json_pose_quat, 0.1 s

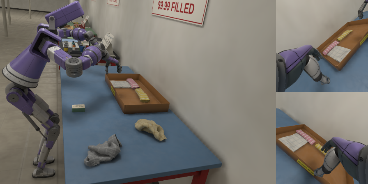R 518 -198 200, 13 9 -99, 98 17 14, 72, tips 15 3 124, 21 90 125, 4 91 125, -13 91 122. L 506 213 202, 9 -15 -98, -93 35 -14, 73, tips 15 -3 125, 21 -91 125, 4 -91 125, -12 -92 121. Base. Camera 119 -1731 694, 35 86 -37, 94 -33 12
{"right": {"position": [0.518, -0.198, 0.200], "rotation": [0.019, 0.640, 0.765, 0.075], "gripper": 0.072, "thumb": [0.015, 0.003, 0.124], "index": [0.021, 0.090, 0.125], "middle": [0.004, 0.091, 0.125], "ring": [-0.013, 0.091, 0.122]}, "left": {"position": [0.506, 0.213, 0.202], "rotation": [0.004, 0.565, -0.820, 0.087], "gripper": 0.073, "thumb": [0.015, -0.003, 0.125], "index": [0.021, -0.091, 0.125], "middle": [0.004, -0.091, 0.125], "ring": [-0.012, -0.092, 0.121]}, "base": [0.000, 0.000, 0.000]}

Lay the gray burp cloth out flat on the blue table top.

{"right": {"position": [0.517, -0.198, 0.201], "gripper": 0.073, "thumb": [0.014, 0.003, 0.124], "index": [0.021, 0.091, 0.125], "middle": [0.004, 0.090, 0.125]}, "left": {"position": [0.505, 0.213, 0.202], "gripper": 0.072, "thumb": [0.014, -0.003, 0.125], "middle": [0.004, -0.091, 0.124], "ring": [-0.013, -0.092, 0.121]}, "base": [-0.003, -0.010, 0.000]}
